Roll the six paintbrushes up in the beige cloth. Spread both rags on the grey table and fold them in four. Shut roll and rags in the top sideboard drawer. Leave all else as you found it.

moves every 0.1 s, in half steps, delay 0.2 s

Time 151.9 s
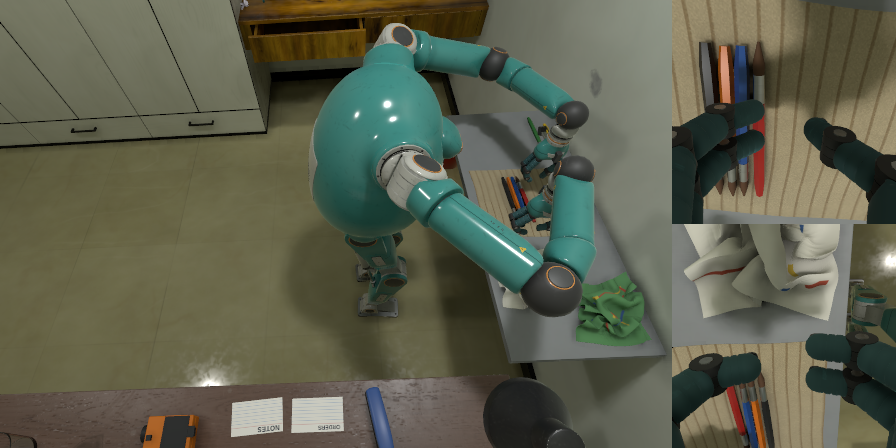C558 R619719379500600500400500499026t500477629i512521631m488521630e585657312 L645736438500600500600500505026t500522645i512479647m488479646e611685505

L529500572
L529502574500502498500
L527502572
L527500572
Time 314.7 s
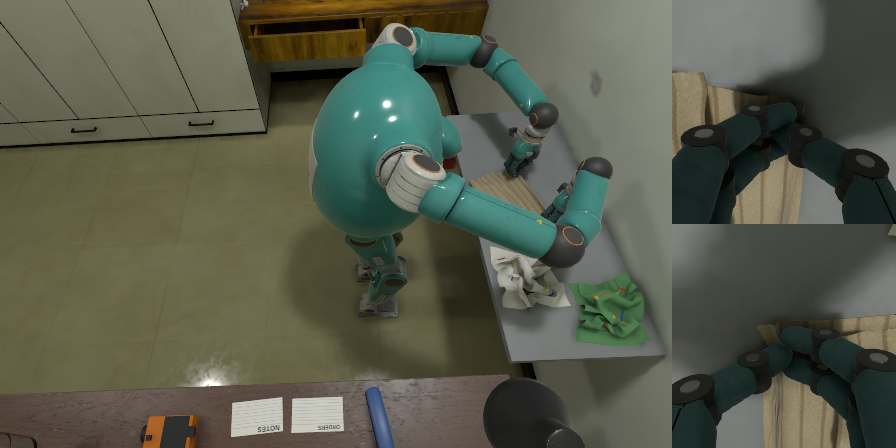C558 R654748403500600501406500466000t500496641i512506644m488506644e608679344 L636750452500600500594500534000t500500643i512500645m488501646e607686521

R500506498 L502504502
hold
L500506502
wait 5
R502502500500504500500 L504500502500504502500
R504496500498508500500 L510496504500508502500
R506492500498508500500i500488495 L514494504500508500500
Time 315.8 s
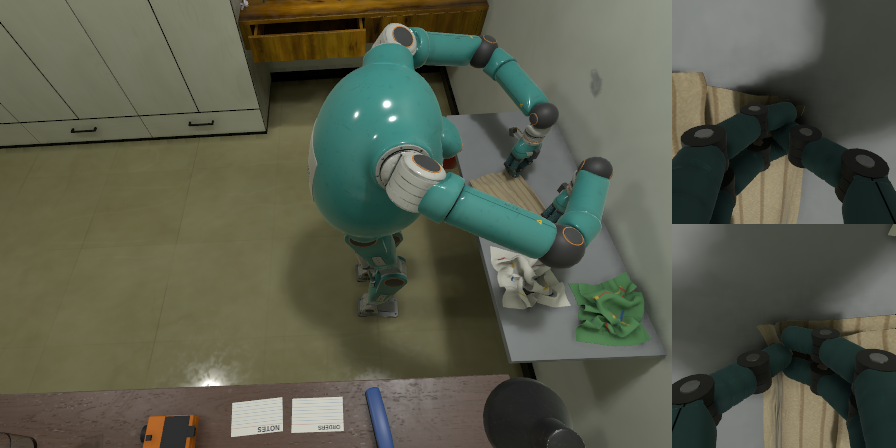C558 R654748403500600501406500466000t500496641i512506644m488506644e608679344 L637750452500600500594500534000t500500643i512500645m488501646e607686521

R506490502500508500500 L514492502500508500500
R504494502500508500500 L514494502500508500500
R506496502500508500500m500488495 L514496502500506500500
R506498502500506500500 L516498502500506500500
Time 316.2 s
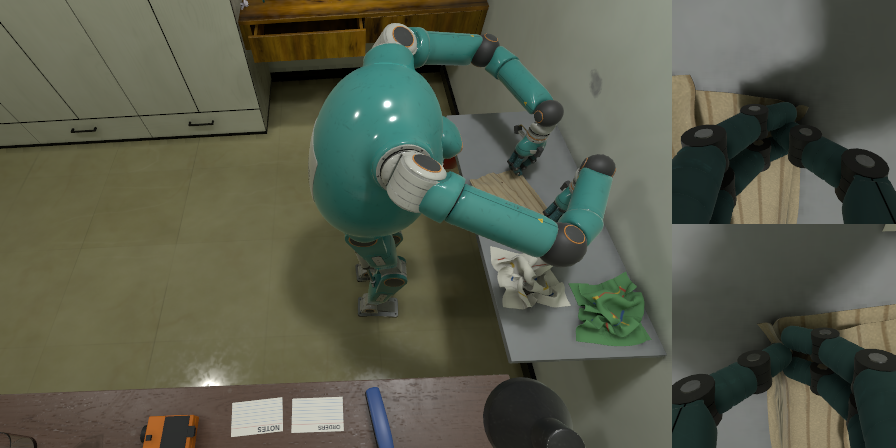C558 R655747403500600500404500472000t500496641i512506645m488506644e609678344 L639748453499600500596501528000t500500643i512500645m488502646e608684521

R508500502500506500500 L518500502500506500500
R508502500500506500500 L518500500500506500500
R508502500500506500500t500513493 L520502502500508500500
R508502500500506500500 L520502502500508500500
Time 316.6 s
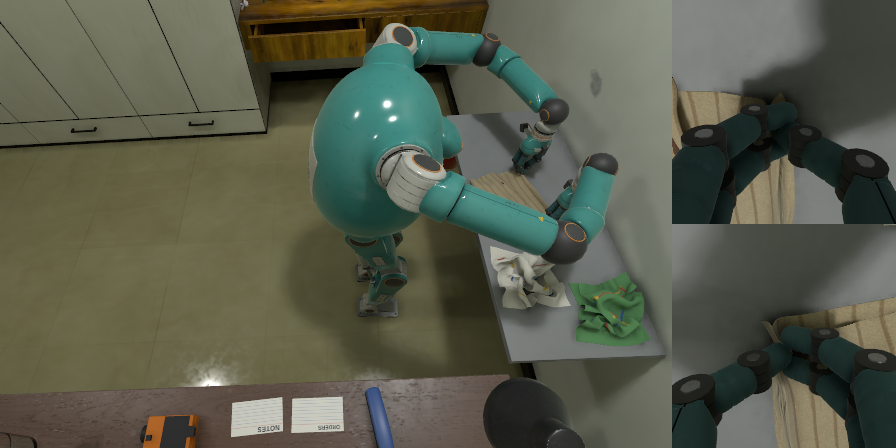C558 R656746403500600500403500477000t500496642i512506645m488506645e609678345 L643747453499600500597501524000t500500643i512500645m488502646e608683520

R510502500500508500500 L520502504500506500500
R510502500500508500500 L522502504500506500500
R508502502500508500500i500487494 L522500502500508500500t500505502i500496502m500494501
R508502502500508500500 L522500502500508498500t500506502i500495502
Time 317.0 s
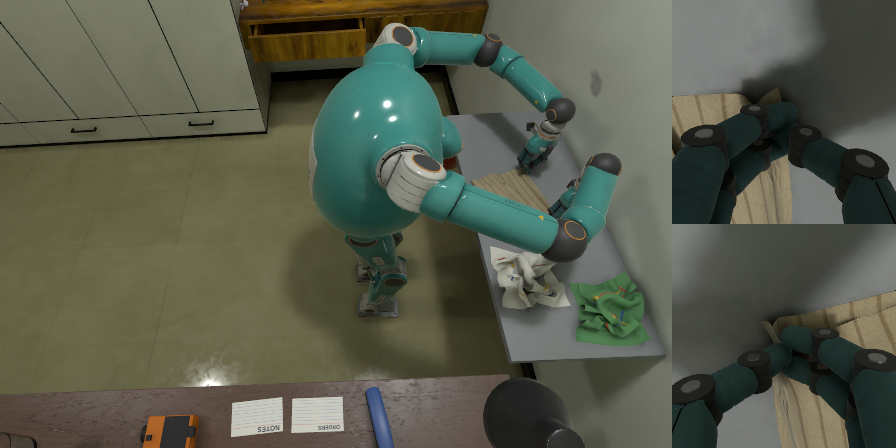C558 R658746403500600500402500482000t500496642i512506645m488506645e610678347 L647748454499600500598501518000t500500643i512500645m488502646e609683518

R510500500500506500500 L522502502500506498500m500494501
R510500500500506500500 L522502502500506500500t500504501m500497501
R510502500500508500500 L522502502500508500500
R510502500500508500500 L522502502500508500500t500503501
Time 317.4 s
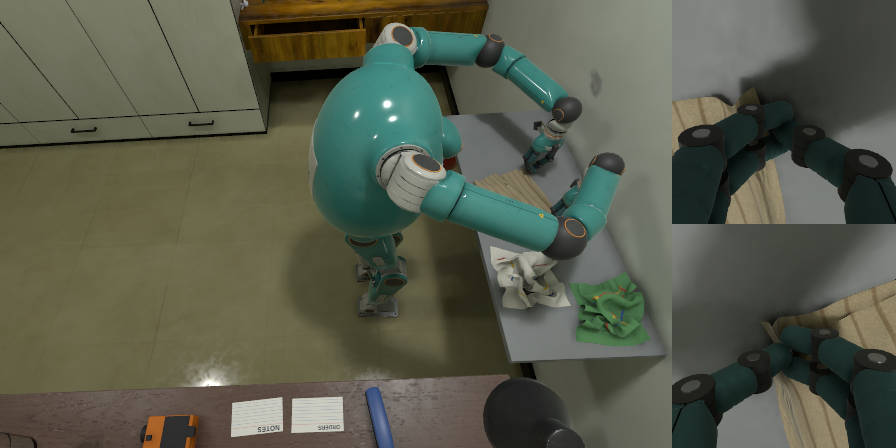C558 R660746403500600500401500487000t500496642i512506645m488506645e610678348 L652748454500600500599500513000t500502644i512497646m488498646e610682516

R510500500500506500500 L522502502500506500500t500503500
R510500502500506500500 L522500502500506500500
R510500502500506500500 L522500502500508500500
R510500502500506500500 L522500500500506500500m500497500
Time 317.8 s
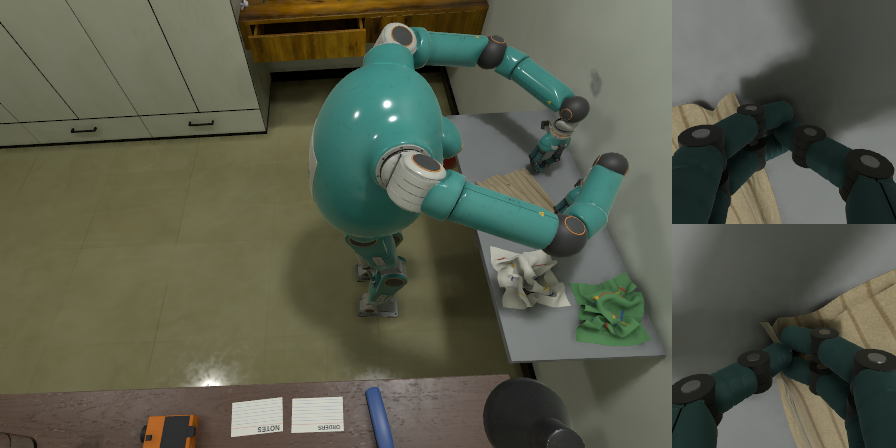C558 R663746403500600500400500493000t500496642i512506645m488506645e611678350 L657748455499600500600501508000t500502643i512498646m488498646e611681513

R510500500500508500500 L520502500500506500500
R510502500500508500500 L520502500500506498500
R510502500500506500500 L520502502500506498500t500503501i500497501
R510500502500504500500 L520500502500506500500m500496502
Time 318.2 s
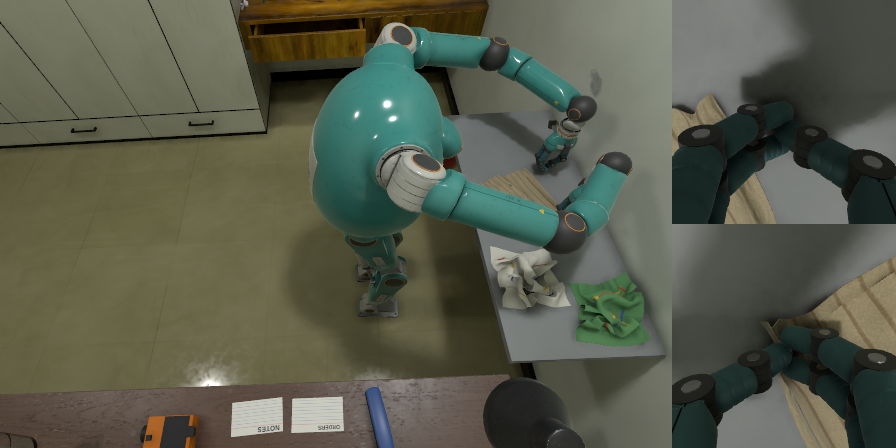C558 R665746404500600500400500498000t500496642i512506645m488505645e612678352 L662748455499600500600501503000t500502643i512498646m488498645e611681510

R512500502500504500500 L520500500t500504501
R514502500 L518500500500502500500t500504500
R514502498500502500500 L518502500i500496501
R514500500 L516502500m500496501
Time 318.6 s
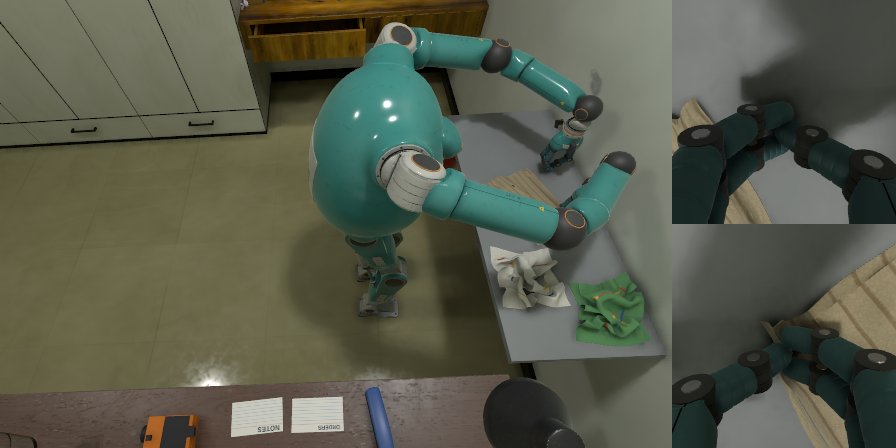C558 R667746404500600500400500501000t500496642i512506645m488505645e612678354 L666748455499600500600501499000t500503642i512498645m488498645e612680507

R516500502 L516500498
R516500500 L516500500m500499500
R516500500 L516500500t500493497i500506497m500507497
R510500500 Lt500485493i500513494m500513494
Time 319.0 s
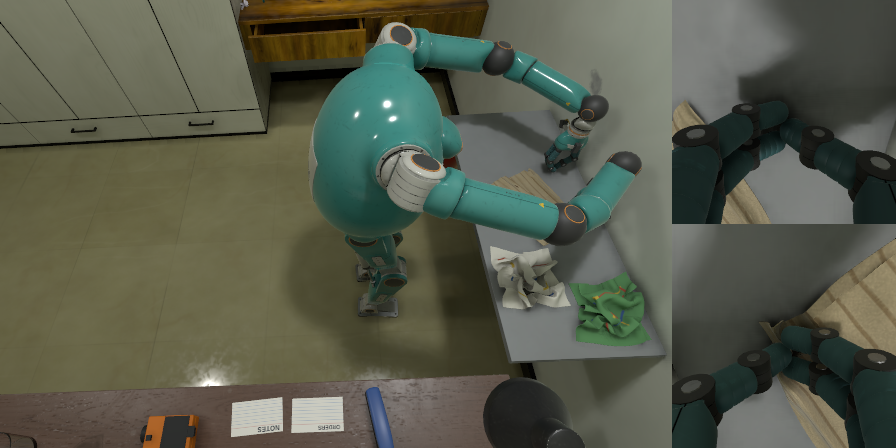C558 R670746404500600500400500502000t500496642i512506645m488505645e613678357 L670748456499600500600501499000t500506642i512494646m488494647e613679503

Lt500483491i500515493m500515493
L500502500t500490495i500508496m500509496
Lt500498499i500503499m500503499
L500502500500502500500t500504502i500498501m500498501
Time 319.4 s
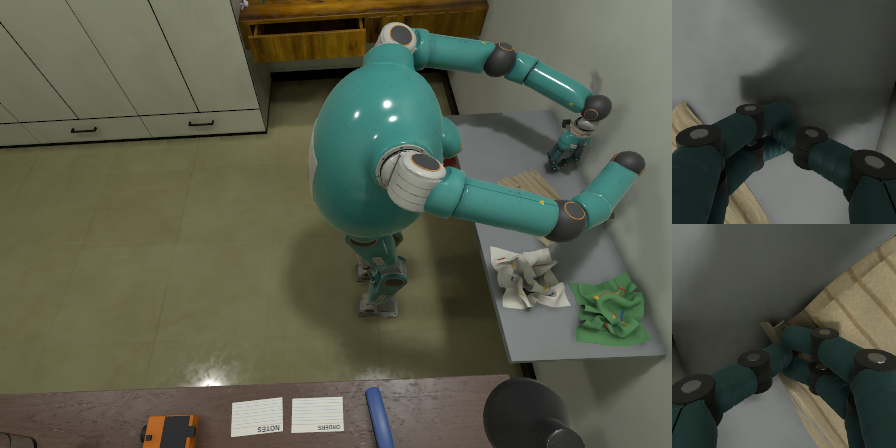C558 R672746404500600500400500502000t500496642i512506645m488505645e614678359 L672748456499600500600501499000t500502641i512498645m488498645e613679501

L500498500t500504502i500498501m500498501
L496490500t500509503i500491502m500492502
L492480500t500521503i500480502m500480502
L490476500500498500500t500527502i500475501m500476501
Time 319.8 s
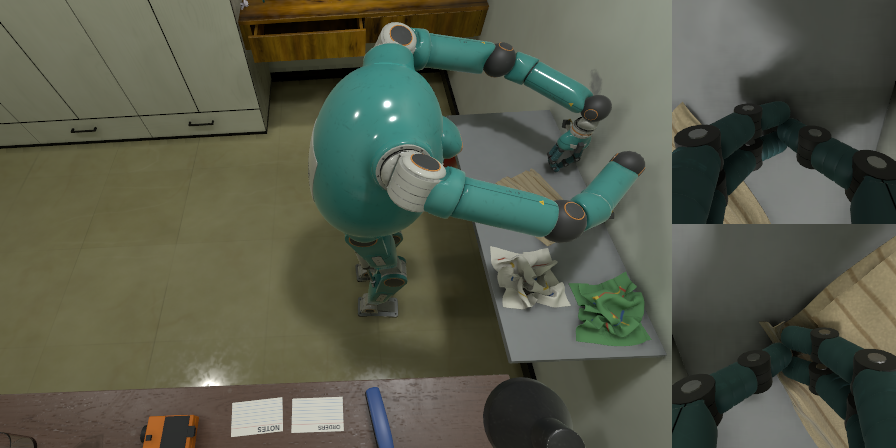C558 R672746404500600500400500502000t500496642i512506645m488505645e614678359 L672747456499600500600501498000t500505643i512495646m488496646e613679501

L488476498500496500500t500521500i500479499m500479499
L484480496500494500500i500488499
L482484496500492500500m500494499
L476488492500488500500t500501500i500499500m500498500
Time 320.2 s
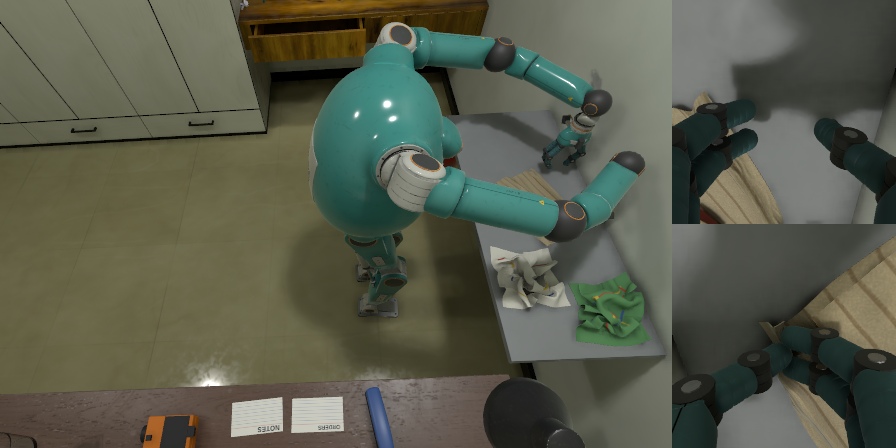C558 R672746404500600500400500502000t500496642i512506645m488505645e614678359 L669742455500600500600500500043t500531645i512471647m488472647e613677504

L472490490500484500500t500499500
L470494488500480502500
L468498487500478502500m500501500
L468498487500478500500t500499501i500501500
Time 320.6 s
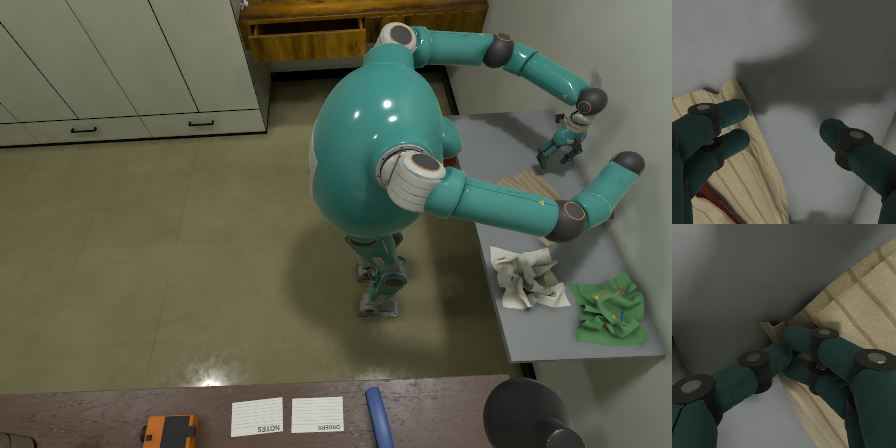C558 R672746404500600500400500502000t500496642i512506645m488505645e614678359 L664740453500600500599500510047t500533645i512468647m488468647e613676508

L468498487500478500500
L468498485500480502500
L468498485500480502500
L470500488500480500500
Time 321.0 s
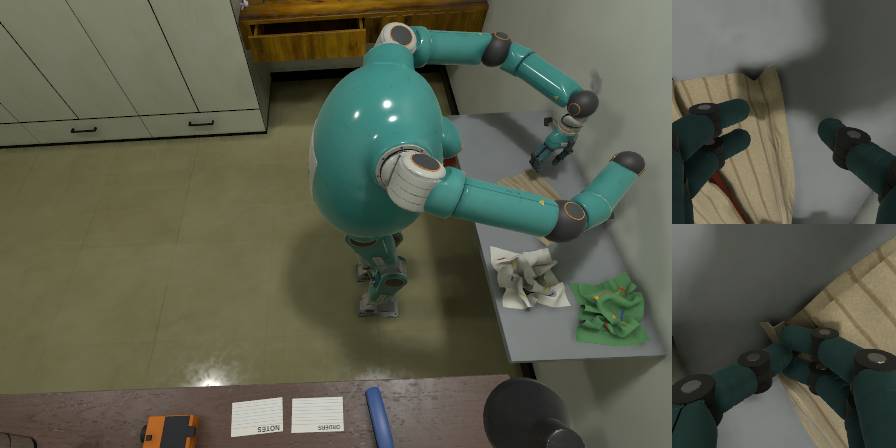C558 R672746404500600500400500502000t500496642i512506645m488505645e614678359 L657740450500600500596500527046t500532646i512469647m488469647e612677511

L472504490500482500500
L474506490500486500500
L478506492500488500500
L484510496500492502500
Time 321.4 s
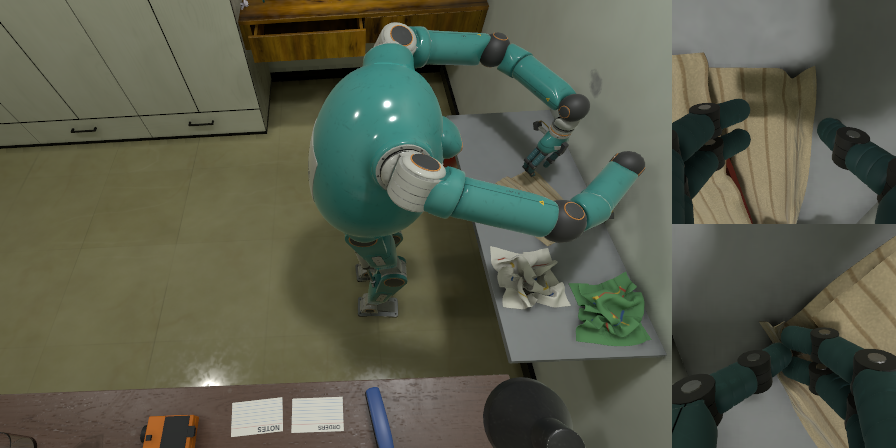C558 R672746404500600500400500502000t500496642i512506645m488505645e614678359 L650740448501600500592499540046t500532646i512469647m488469647e612678512

L488516498500496502500
L492512498
hold
hold
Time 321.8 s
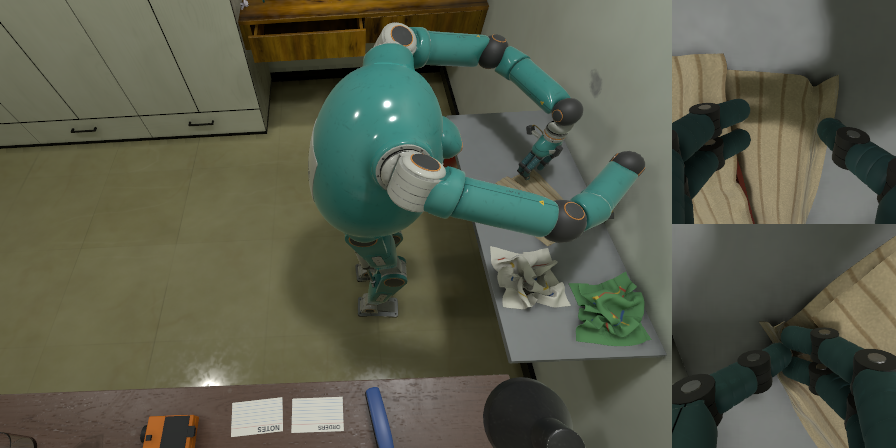C558 R672746404500600500400500502000t500496642i512506645m488505645e614678359 L647742447500600500589500545046t500532646i512469647m488469647e611680512

L504508500
L506516500
L506520500
L508520502500498500500
L506520500
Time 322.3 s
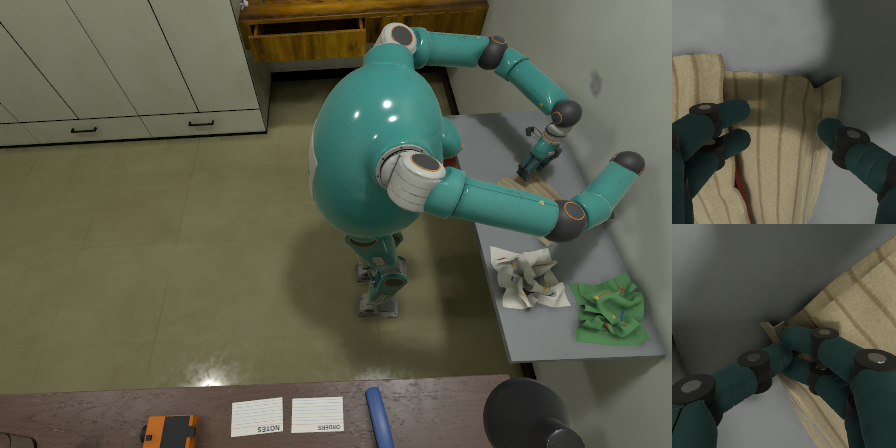C558 R672746404500600500400500502000t500496642i512506645m488505645e614678359 L647744446500600500589500545046t500532646i512469647m488469647e611681512

L504518500
L504510500
hold
L500500500
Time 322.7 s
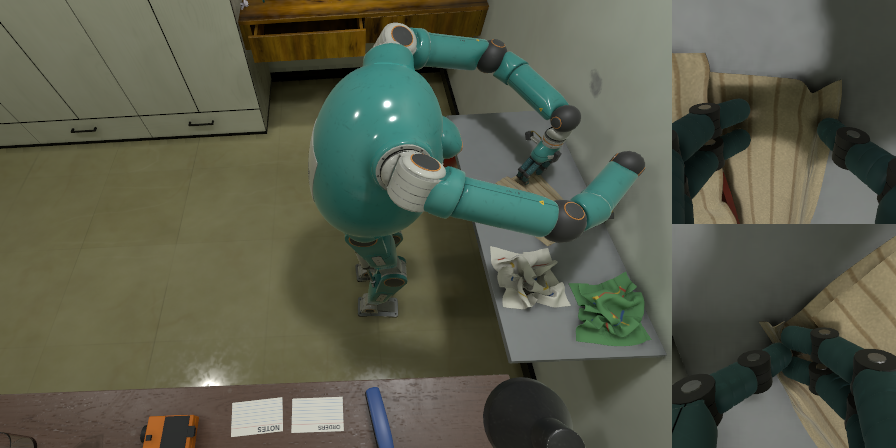C558 R672746404500600500400500502000t500496642i512506645m488505645e614678359 L649748447500600500589500545046t500532646i512469647m488469647e611683511

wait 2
L500502500
L500506500
L500508500
L500508500
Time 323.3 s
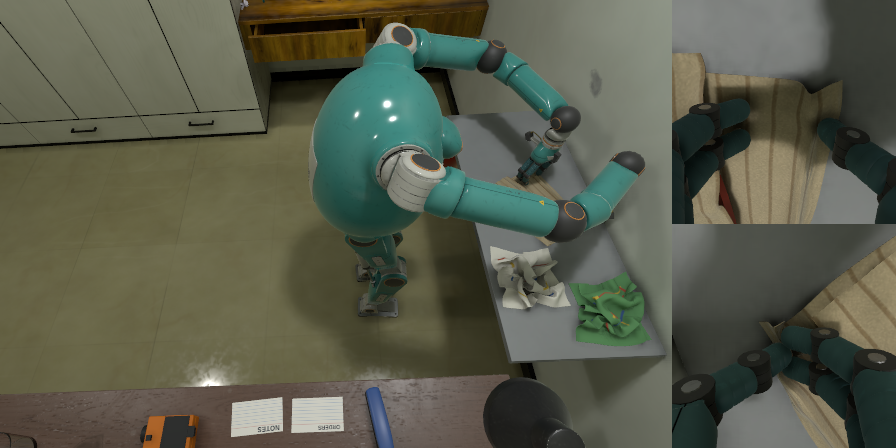C558 R672746404500600500400500502000t500496642i512506645m488505645e614678359 L649749447500600500589500545046t500532646i512469647m488469647e610683511

L500508500498500500500
hold
hold
hold
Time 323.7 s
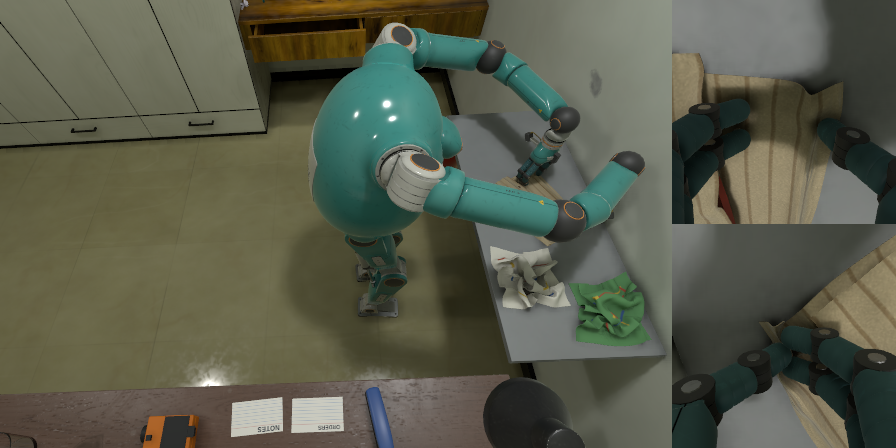C558 R672746404500600500400500502000t500496642i512506645m488505645e613678359 L649749447500600500589500545045t500532646i512469647m488469647e610684511

hold
Lt500495500i500505500m500506500
hold
L500506500t500495500i500505500m500506500
Lt500495500i500505500m500506500
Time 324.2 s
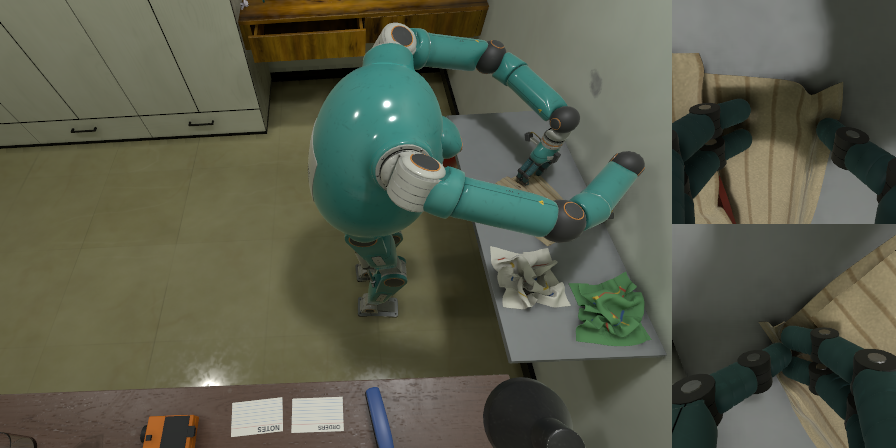C558 R672746404500600500400500502000t500496642i512506645m488505645e613678359 L649749447500600499589500545042t500530646i512471647m488472647e610684511

Lt500495500i500505500m500506500
Lt500495500i500505500m500506500
Lt500495500i500505500m500506499
Lt500495500i500505500m500506499
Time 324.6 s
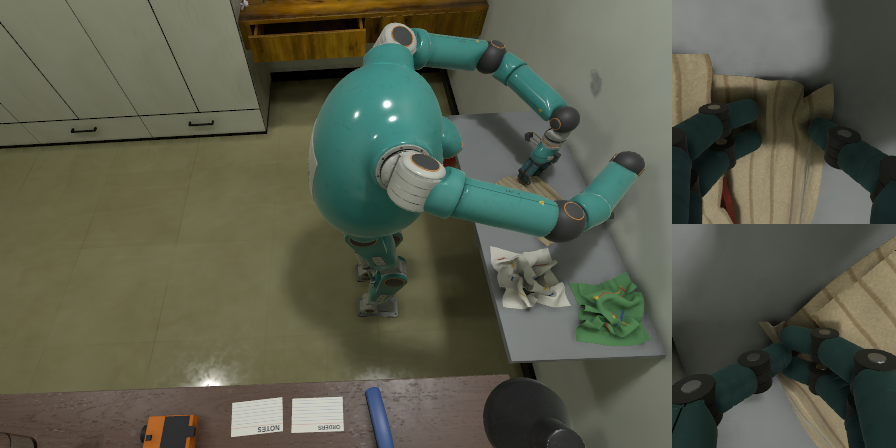C558 R672746404500600500400500502000t500496642i512506645m488505645e614678359 L649749447501600499589500545031t500525645i512476646m488478647e610684511

Lt500495500i500505500m500506500
Lt500495500i500504500m500505500
Lt500495500i500504500m500505500
L498508502t500495500i500504500m500506499
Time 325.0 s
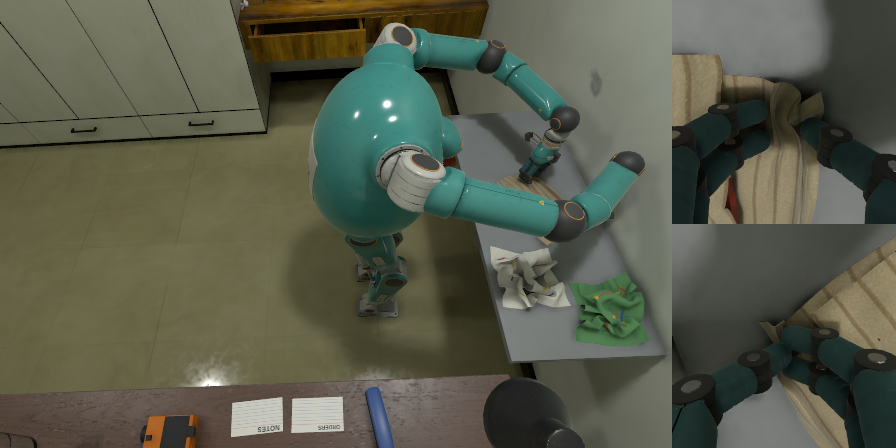C558 R672746404500600500400500502000t500496642i512506645m488505645e614678359 L649749447501600499589500545020t500519645i512482646m488484647e610684511

Lt500496500i500504500
Lt500496500i500504500m500505500
Lt500496500i500504500m500505500
Lt500496500i500504500m500505500
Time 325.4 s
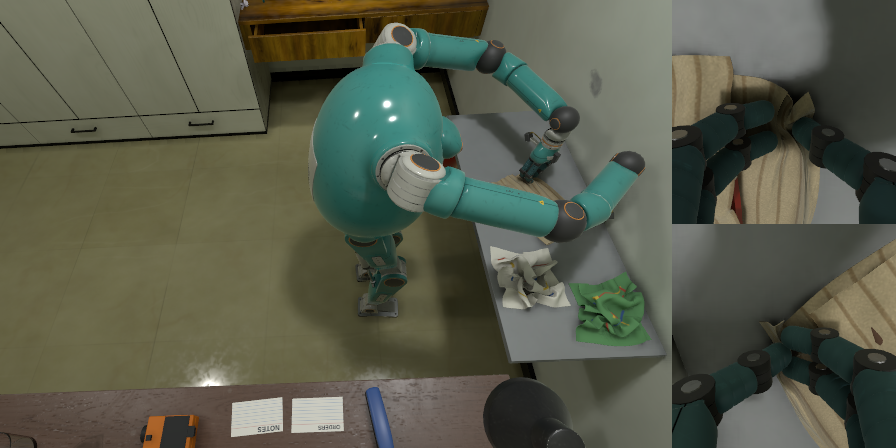C558 R672746404500600500400500502000t500496642i512506645m488505645e613678359 L649749447501600499589500545009t500514645i512486646m488489646e610684511

Lt500496501i500504501m500505500
Lt500496501i500504501m500505500
L500508500t500496500i500504500m500506500
L500508500t500500499i500506500m500507500
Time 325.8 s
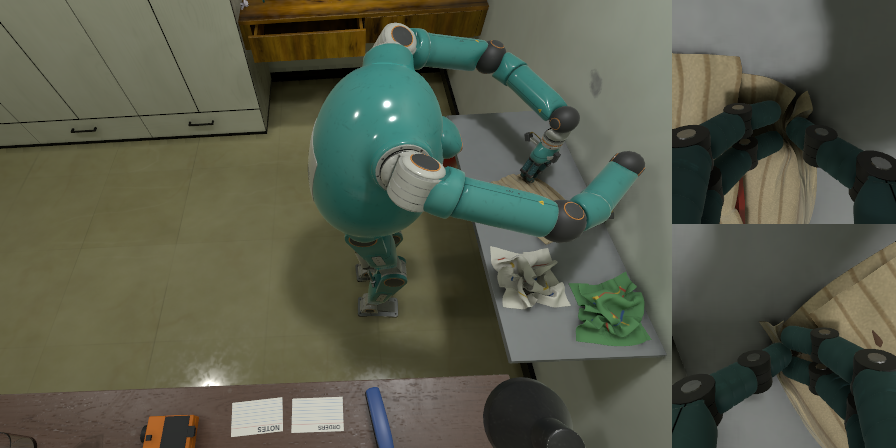C558 R672746404500600500400500502000t500496642i512506645m488505645e613678359 L649749447501600499589500545002t500510646i512490647m488493647e610684511

Li500506499m500503499
L500508502t500500499i500507499
Li500507499
L500506502t500495498i500504498m500506498
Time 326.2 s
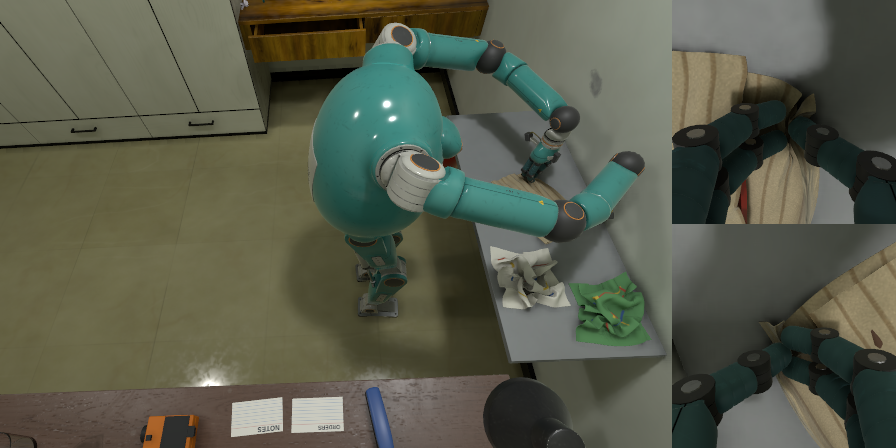C558 R672746404500600500400500502000t500496642i512506645m488505645e613678359 L649749446500600499589500545000t500512646i512494647m488495648e610684511

Lt500487494i500509495m500512494
Lt500479490i500514492m500518491
Lt500478489i500516492m500518491
L500508502i500515492
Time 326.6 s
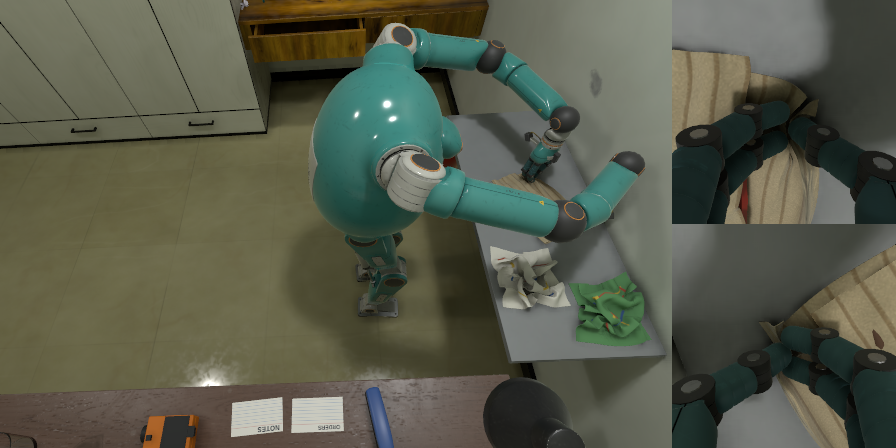C558 R672746404500600500400500502000t500496642i512506645m488505645e614678359 L649749447500600499589500545000t500511645i512496646m488496647e610684511

hold
hold
hold
hold
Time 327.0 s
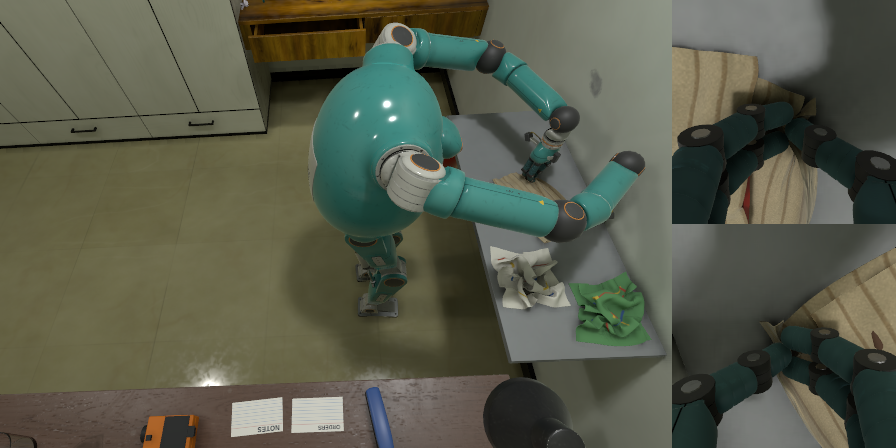C558 R672746404500600500400500502000t500496642i512506645m488505645e614678359 L649749447500600499589500545000t500510645i512498645m488497647e610684511

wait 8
L500506502
hold
L500508500
hold
hold
hold
hold
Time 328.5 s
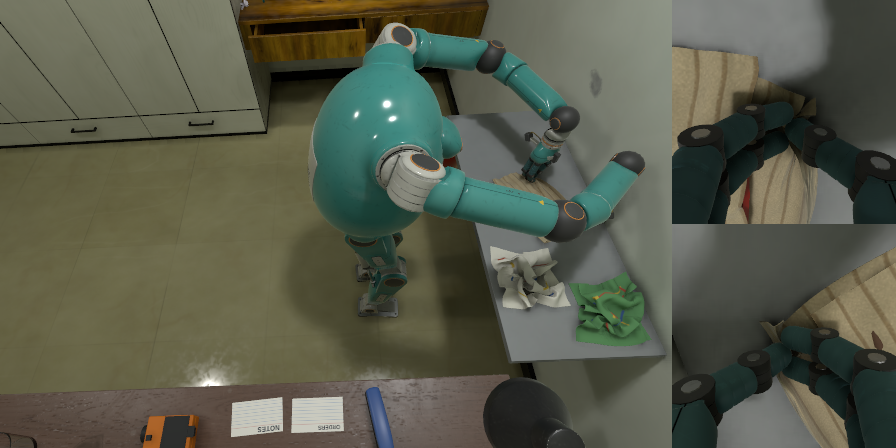C558 R672746404500600500400500502000t500496642i512506645m488505645e614678359 L649749447500600499589500545000t500510645i512498645m488497647e610684511

hold
L504500502502502500500
L506500504
L508498506502504502500
L510496506502506502500m500518491
L512496506500506500500
L512498504500508500500
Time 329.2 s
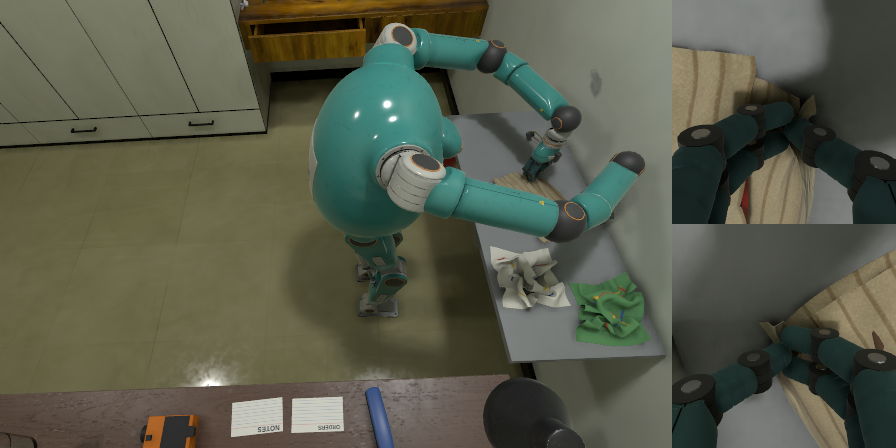C558 R672746404500600500400500502000t500496642i512506645m488505645e614678359 L650749447500600500590500544000t500509645i512498645m488497647e611683511

L514498506500508500500
L514498506500508500500
L516500506500510500500
L516502504500510500500
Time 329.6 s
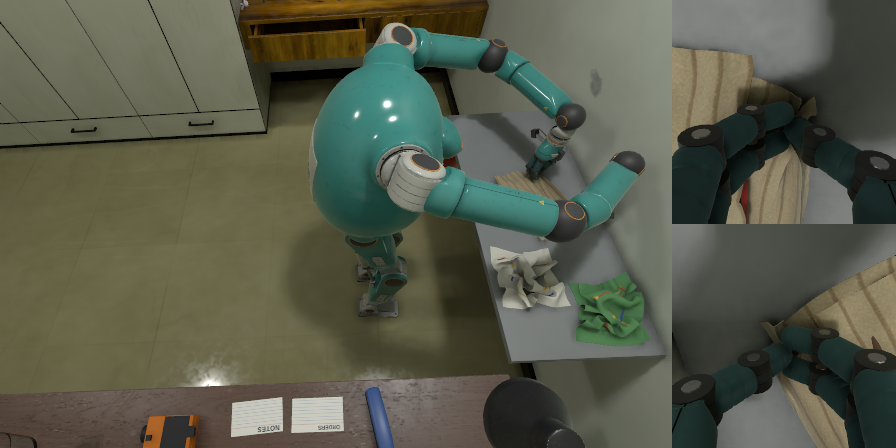C558 R672746404500600500400500502000t500496642i512506645m488505645e614678359 L653748448499600500592500538000t500509645i512498645m488497647e611682510

L516502504500510498500
L516500504500510498500
L516500504500510500500
L516502504500512500500
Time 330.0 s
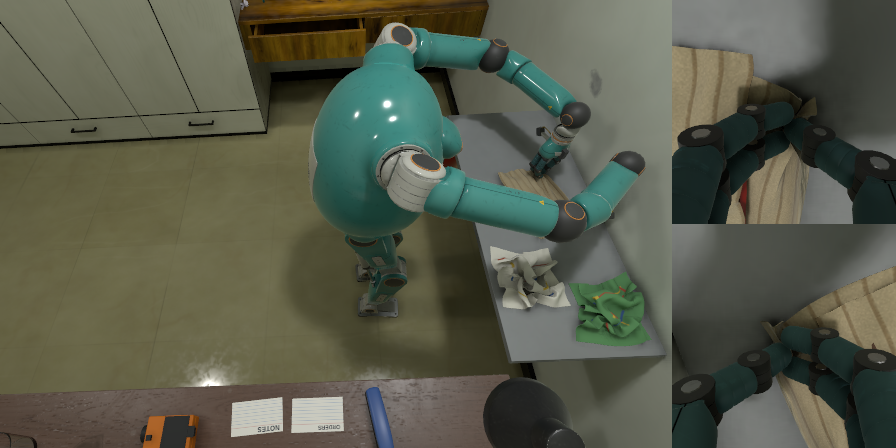C558 R672746404500600500400500502000t500496642i512506645m488505645e614678359 L656748450500600500595500532000t500509645i512498645m488497647e611681509

L518502504500512500500
L518500504500510500500
L518500504500510500500
L516500504500510500500
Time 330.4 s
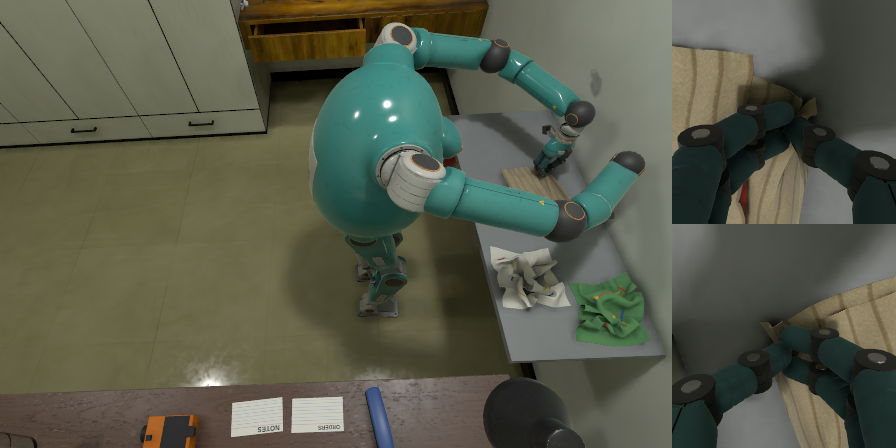C558 R672746404500600500400500502000t500496642i512506645m488505645e614678359 L660748451500600500597500523000t500509645i512498645m488497647e612681508

L516502502500510500500
L516502502500510498500
L516502502500510498500
L516500502500510500500
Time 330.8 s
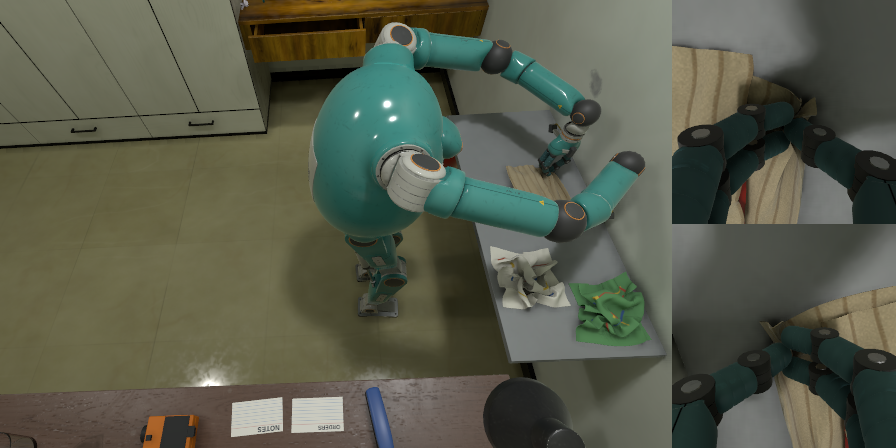C558 R672746404500600500400500502000t500496642i512506645m488505645e614678359 L663748451499600500599501516000t500509645i512498645m488497647e612680505

L516500500500510500500
L516500500500510500500
L514500500500508500500
L514500500500508500500
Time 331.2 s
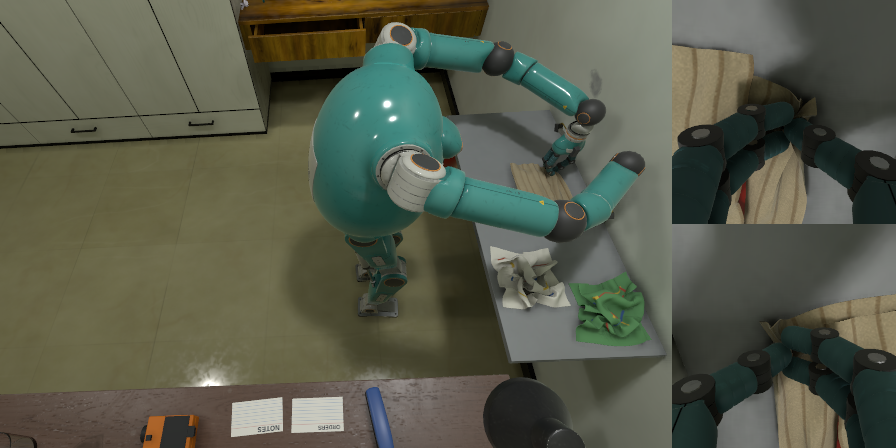C558 R672746404500600500400500502000t500496642i512506645m488505645e614678359 L667748452500600500600500508000t500509645i512498645m488497647e613680503

L514502500500508498500
L512502502500508498500
L506500502500504500500
L502500500
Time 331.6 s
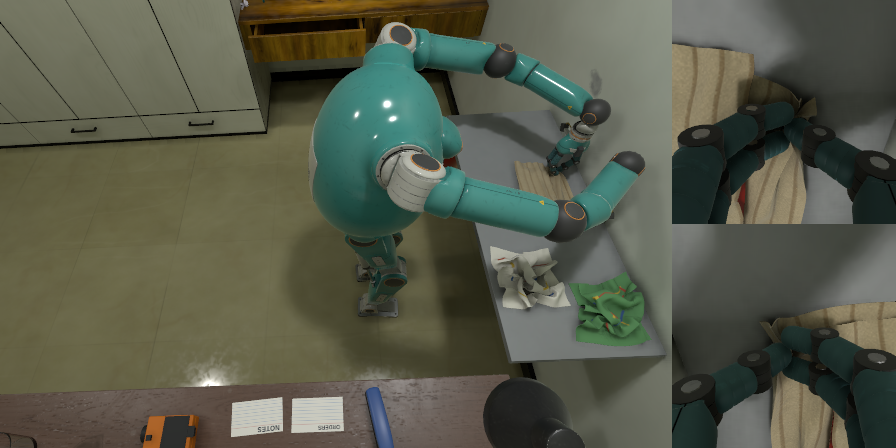C558 R672746404500600500400500502000t500496642i512506645m488505645e614678359 L670748452500600500600500502000t500509645i512498645m488497647e613679499

hold
hold
hold
hold
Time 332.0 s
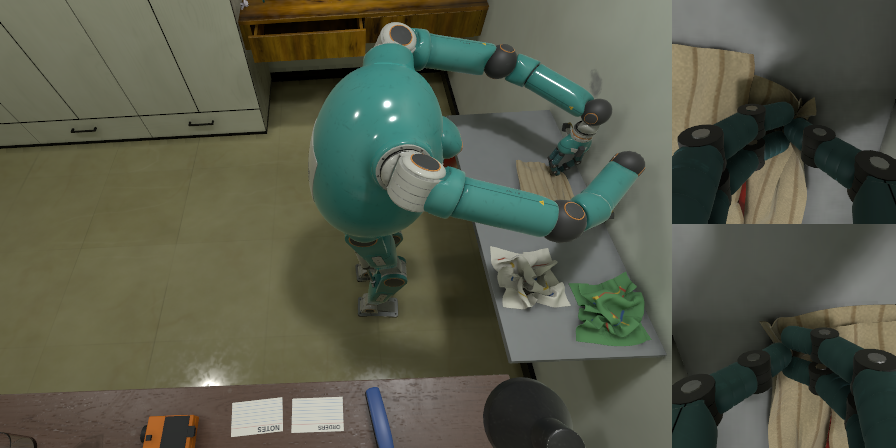C558 R672746404500600500400500502000t500496642i512506645m488505645e614678359 L671748452500600500600500500000t500509645i512498645m488497647e613679499

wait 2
R500496500 L500496500
R500492500 L500490500
R500488500 L500488500
R498488500 L500488500500502500500
R498488500 L500488500
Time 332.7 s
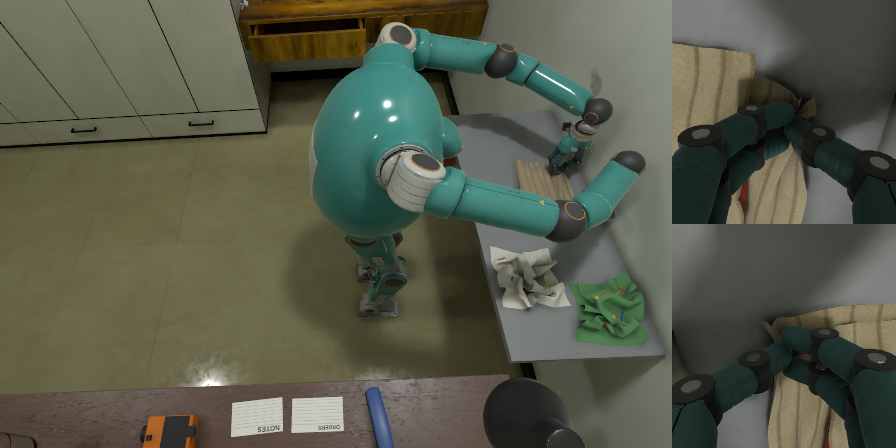C558 R672745404500600500400500502000t500496642i512506645m488505645e614677358 L671747452500600500600500500000t500509645i512498645m488497647e613678499

R500488500 L502488500
R500488500 L500488500
R500488500 L500488500
R500488500 L500488502
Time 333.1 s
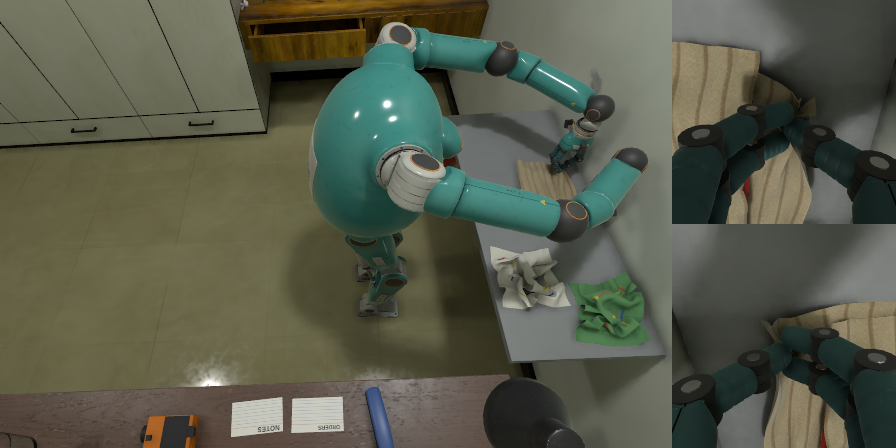C558 R672743404500600500400500502000t500496642i512506645m488505645e614676358 L671744452500600500600500499000t500509645i512498645m488497647e613677499

R498486500 L500488502500502500500
R498486500 L500486500
R498486500500502500500 L500486500
R498488500 L500486500
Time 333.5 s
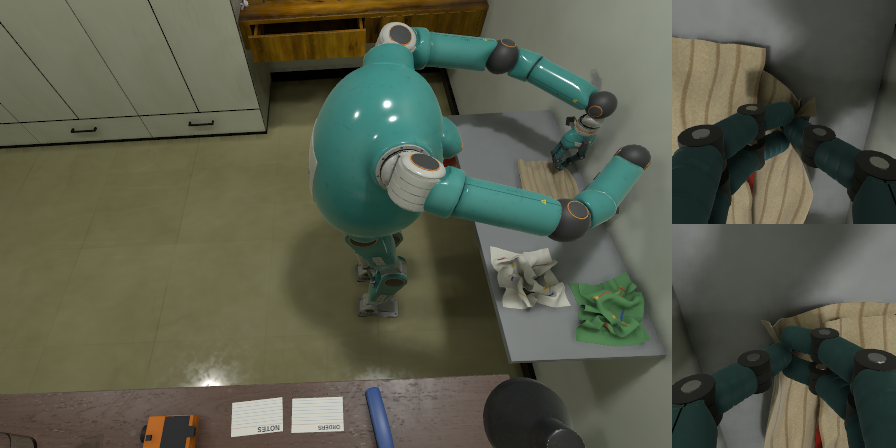C558 R672740404500600500400500502000t500496642i512506645m488505645e614675357 L671742452500600501600500499000t500509645i512498645m488497647e614676500

R498488500 L500486500
R496488500 L498486500
R496486500 L496486502
R494486500 L496488502500502500500
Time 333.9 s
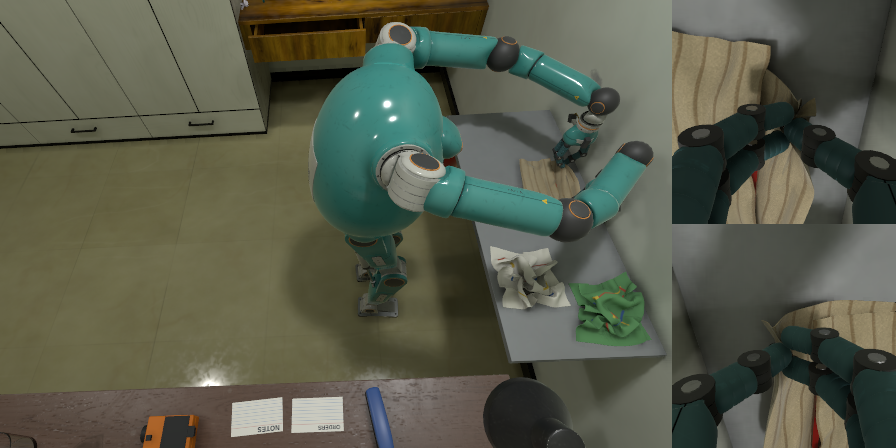C558 R671737404500600500400500503000t500496642i512506645m488505645e614673356 L671738452500600500600500498000t500509645i512498645m488497647e614674500

R494488500 L494488500
R494488500 L494488500
R492486500 L494486500
R492488500 L492486502
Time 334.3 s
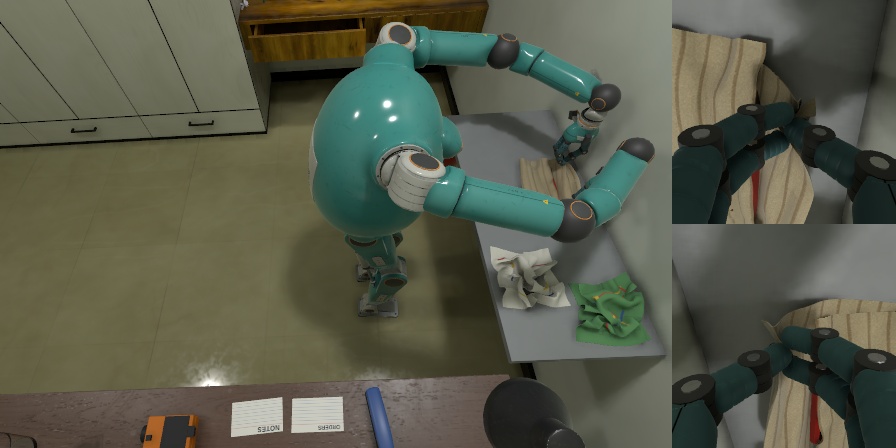C558 R670734404500600500400500503000t500496642i512506645m488505645e614672355 L670736452500600500600500497000t500509645i512498645m488497647e614673502

R490488500 L490488502
R490488502 L490488500
R490488502500502500500 L492488500
R490488502 L490488502500502500500
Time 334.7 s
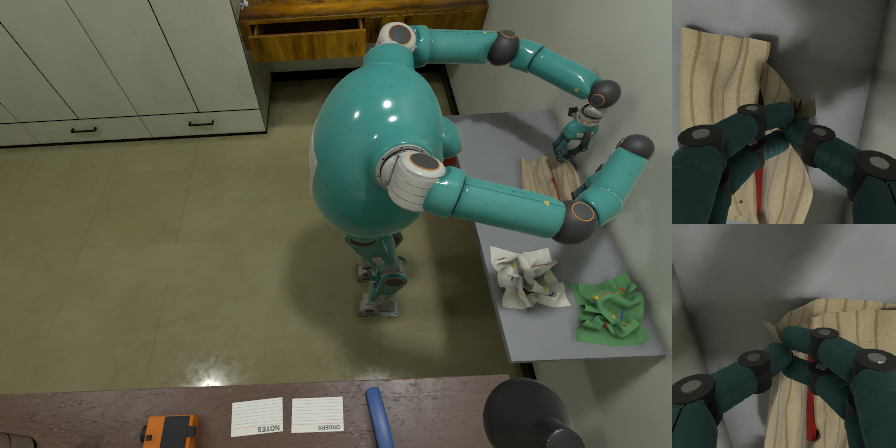C558 R668731404500600500400500503000t500496642i512506645m488505645e613671353 L668733453500600500600500497000t500509645i512498645m488497647e614672504

R490488500 L490488502
R488490500 L488490500
R488490500 L488490500
R486490502 L488490502
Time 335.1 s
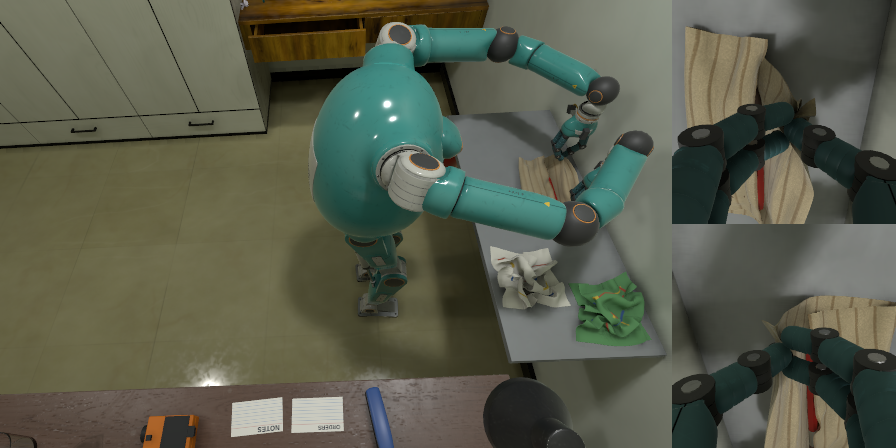C558 R666729404500600500400500503000t500496642i512506645m488505645e613669352 L666730453500600500600500497000t500509645i512498645m488497647e614670506

R486490502 L488490502
R488492502 L488490502
R488492500 L486490502
R488490500 L486492502
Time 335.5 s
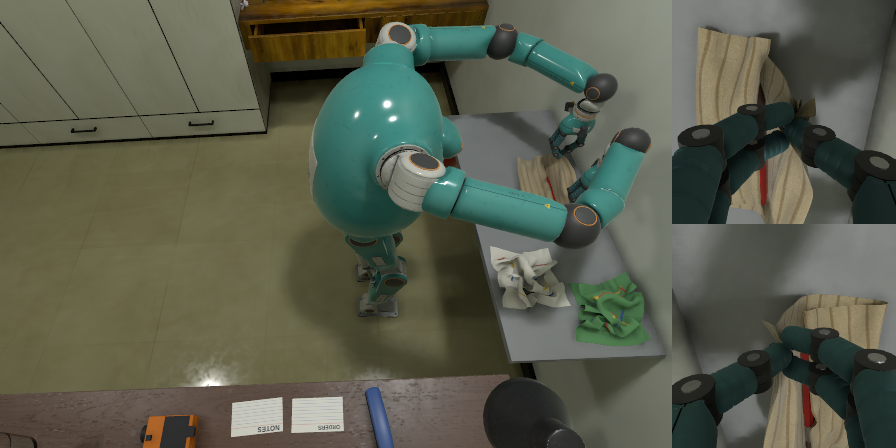C558 R663727405500600500400500503000t500496642i512506645m488505645e612668350 L664728453500600500600500497000t500509645i512498645m488497647e614670509

R488490500 L488492500
R488492502 L488492500
R486492502 L488490502
R486492500 L488490502
